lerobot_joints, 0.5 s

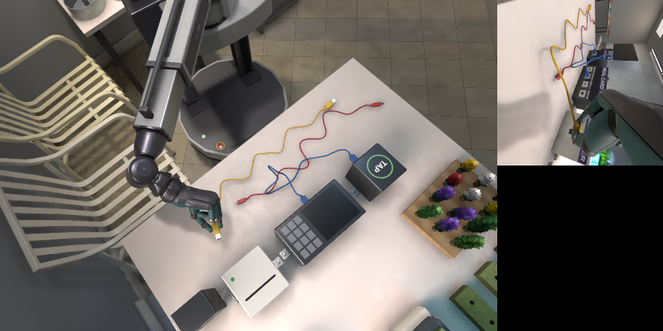R joints 38 90 145 58 -73 -143, 705 -312 85, 75 -17 -63, 22 98 0, 0, tips 13 37 122, 16 63 122, 7 33 70, -8 29 64, -17 31 56. Torso joints 570. Base. Camera 900 -217 906, -34 8 -94, 49 87 -10
{"j1.pos": 38.4, "j2.pos": 90.4, "j3.pos": 145.4, "j4.pos": 57.8, "j5.pos": -73.1, "j6.pos": -143.0, "grip.pos": 0, "thumb_x.pos": 13.0, "thumb_y.pos": 37.3, "thumb_z.pos": 121.6, "index_x.pos": 15.6, "index_y.pos": 63.3, "index_z.pos": 122.3, "middle_x.pos": 7.4, "middle_y.pos": 32.8, "middle_z.pos": 70.0, "ring_x.pos": -7.6, "ring_y.pos": 29.0, "ring_z.pos": 63.8, "little_x.pos": -17.1, "little_y.pos": 31.2, "little_z.pos": 56.4, "t1.pos": 570.0, "forward.pos": 0.0, "left.pos": 0.0, "turn_left.pos": 0.0}

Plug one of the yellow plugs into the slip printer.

{"j1.pos": 38.2, "j2.pos": 90.2, "j3.pos": 220.1, "j4.pos": 59.2, "j5.pos": -88.7, "j6.pos": -152.6, "grip.pos": 0, "thumb_x.pos": 17.0, "thumb_y.pos": 56.6, "thumb_z.pos": 113.2, "index_x.pos": 19.1, "index_y.pos": 43.3, "index_z.pos": 116.4, "middle_x.pos": 7.3, "middle_y.pos": 32.5, "middle_z.pos": 70.0, "ring_x.pos": -7.8, "ring_y.pos": 29.1, "ring_z.pos": 62.9, "little_x.pos": -16.1, "little_y.pos": 31.0, "little_z.pos": 57.3, "t1.pos": 570.0, "forward.pos": 0.0, "left.pos": 0.0, "turn_left.pos": 0.0}
